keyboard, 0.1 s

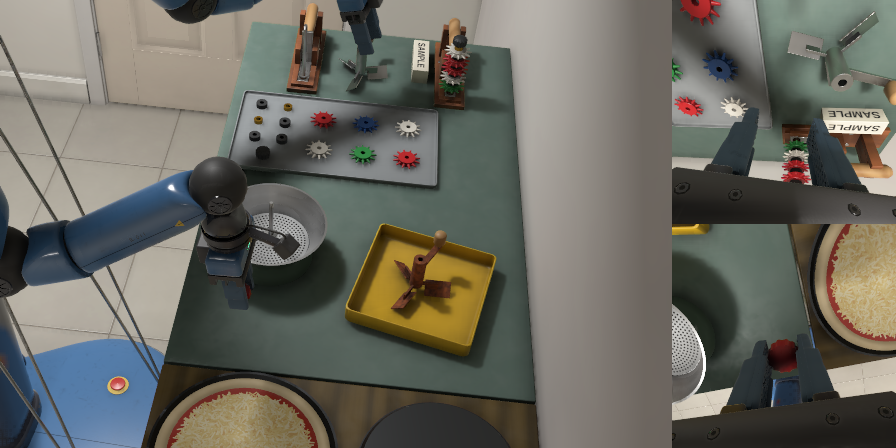R -73 1064 857, 12 99 1, -15 3 -99, 27. L 136 1080 1526, 33 94 -11, 29 1 96, 48. Base. Camera 1217, 5 73 69, 100 -6 0

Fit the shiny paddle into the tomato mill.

R> x5 L> a3 f1 w18 e1
